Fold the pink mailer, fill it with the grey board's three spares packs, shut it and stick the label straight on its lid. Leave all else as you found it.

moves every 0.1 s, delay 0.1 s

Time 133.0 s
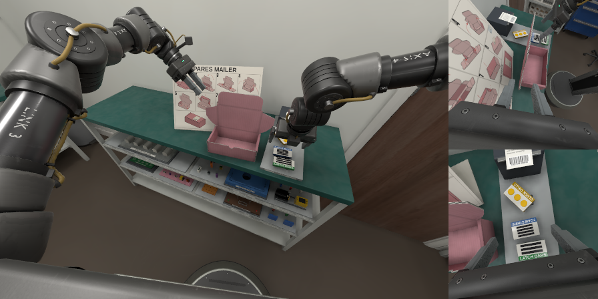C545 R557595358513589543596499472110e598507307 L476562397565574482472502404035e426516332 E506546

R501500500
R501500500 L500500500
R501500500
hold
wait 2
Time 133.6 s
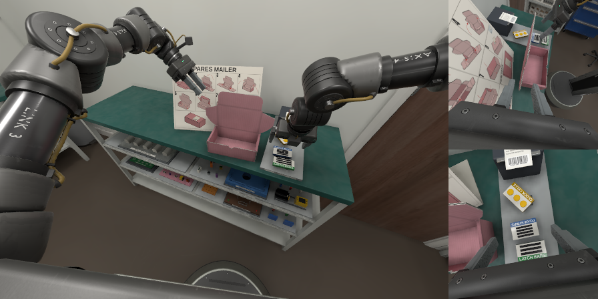C545 R558596358513589543596499472110e598507307 L476562397565574482472502404035e426517332 E506546

R501516504500500500491
R503532509e499521512
R503538510e499524513
R503530508e499519509
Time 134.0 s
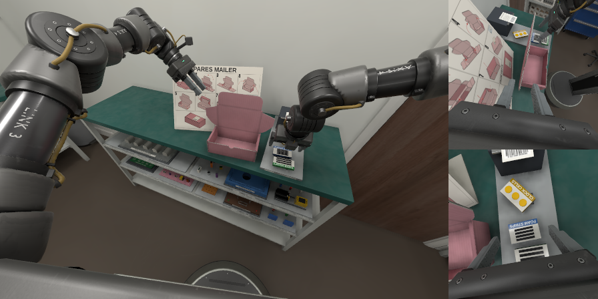C545 R558604360513589543596499472101e598511310 L476562397565574482472502404035e426517332 E506546

R501518504
R500507501
hold
hold
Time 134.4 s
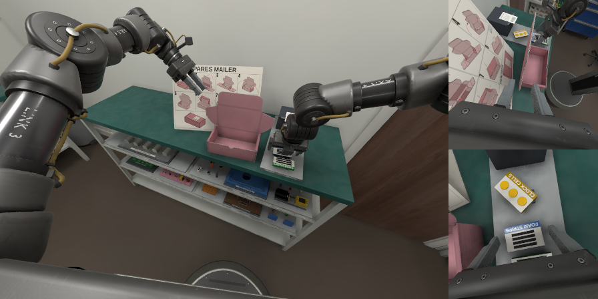C545 R559610362513589543596499472101e598517312 L476562397565574482472502404035e426517332 E506546

R500500500500500500468
hold
hold
hold
hold
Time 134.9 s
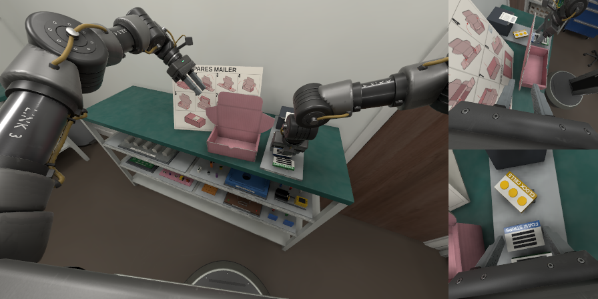C545 R559611362513589543596499472075e598517312 L476562397565574482472502404035e426517332 E506546

hold
hold
R500500500500500500496
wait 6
R499500499
hold
hold
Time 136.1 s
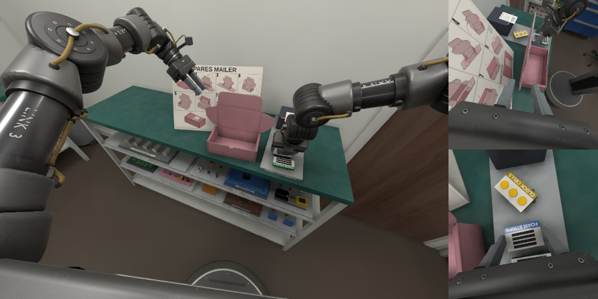C545 R559611362513589543596499472073e597517312 L476562397565574482472502404035e426517332 E506546

hold
R499485496
R496469492499500501500
R486458484498500502500
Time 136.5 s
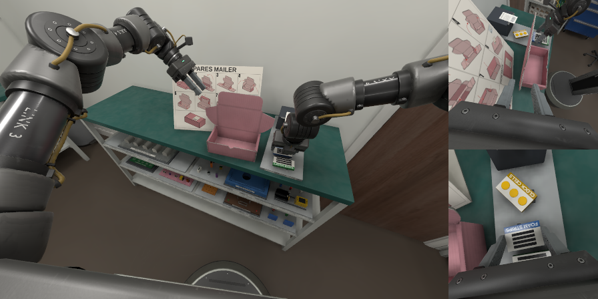C545 R558605360513590543596500472073e598513310 L476563397565574482472502404035e425517332 E506546

R474458479497500504500
R460464486496500504500
R448473498496500503500e460479503
R442483512
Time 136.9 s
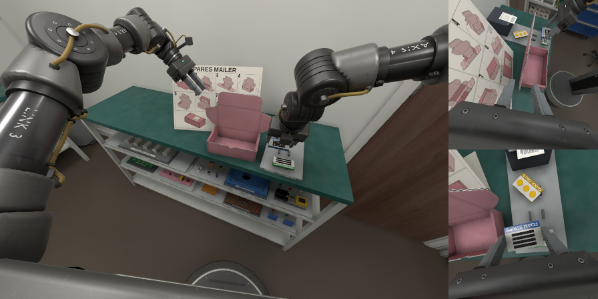C545 R543590355508592538596503472073e589503309 L476562397565574482472502404035e425517332 E506546

R441490522500501500500
R444498528501501499500
R447504532503500498500
R450513535504499497500
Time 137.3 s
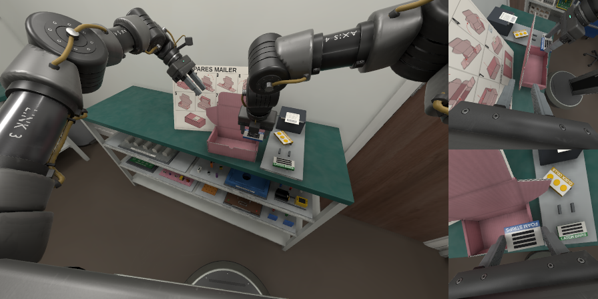C545 R523588364509592538596502471073e571503312 L476563397565574482472502404035e426517332 E506546

R455519534505499496500
R472515522
R489506509
hold
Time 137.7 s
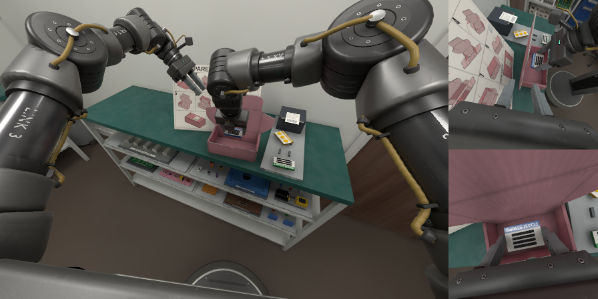C545 R508594374513590542596499472073e549511315 L476563397565574482472502404035e426517332 E506546

hold
hold
hold
hold
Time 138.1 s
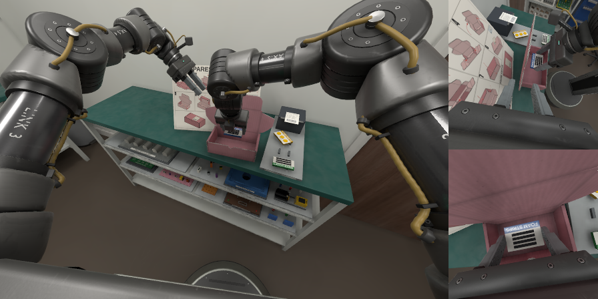C545 R508594374513590542596500472073e548511316 L476563397565574482472502404035e426517332 E506546

R500500500
hold
hold
hold
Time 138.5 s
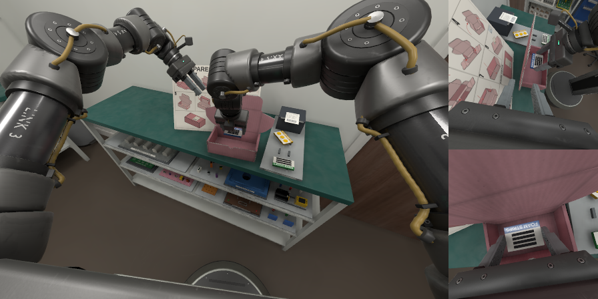C545 R507594375513590543596500472073e548512316 L476562397565574482472502404035e425517332 E506546

R501520501500499500500e498509504
R501539502
R501545501
R501538501
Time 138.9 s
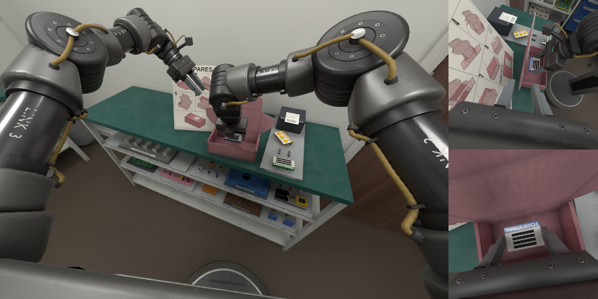C545 R508606375512590542596500472073e547518318 L476563397565574482472502404035e426517332 E506546

R501528500
R500519500
R500509500
R500503500
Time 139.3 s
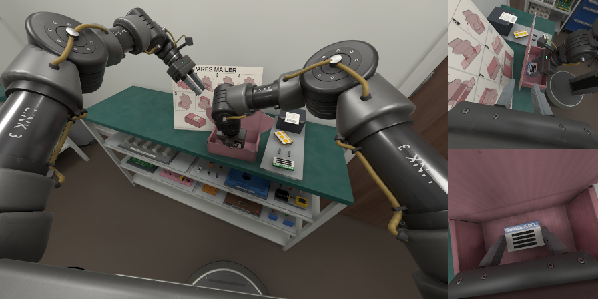C545 R508615375512590543596500473073e547524320 L476563397565574482472502404035e426517332 E506546

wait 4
R501500499
hold
hold
hold
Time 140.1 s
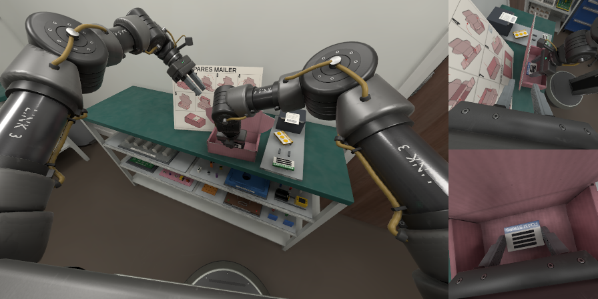C545 R508615375512590543596500473073e547524320 L476563397565574482472502404035e426517332 E506546

R500500500500500500516
hold
hold
hold
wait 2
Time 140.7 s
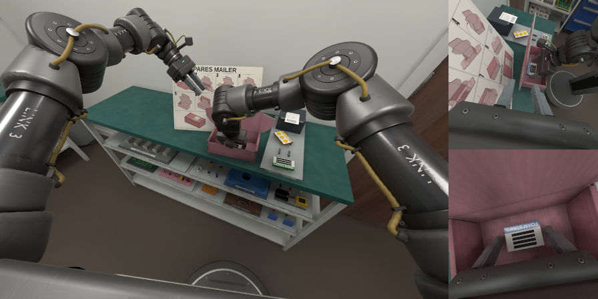C545 R508615375512590543596500473089e547524320 L476563397565574482472502404035e426517332 E506546

R500486499
R500461498
R503445494500500500521
R511446488e516460486
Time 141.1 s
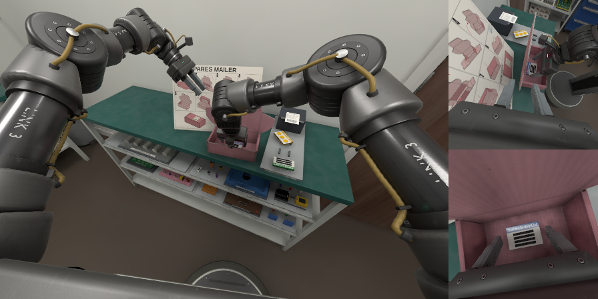C545 R508608375512590543596500473089e548520319 L476563397565574482472502404035e426517332 E506546

R525462480499500501500e531465488
R540483473499501501500
R551497467499501501500
R553503464
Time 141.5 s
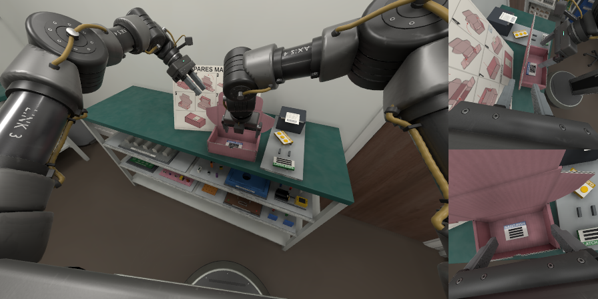C545 R520592366512590542596501472110e566505314 L476562397565574482472502404035e426517332 E506546

R553502463
R553502462500501499500
R553505463e546493484
R553509465500501499500
